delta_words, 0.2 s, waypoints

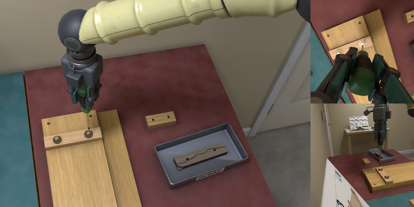R -107 854 605, -1 100 1, 92 1 -38, 27. Base. Camera 1099, 7 82 57, 100 -8 0

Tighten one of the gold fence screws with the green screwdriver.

R left 1 down 1 away 1 ccw 47 close 9 B500500500
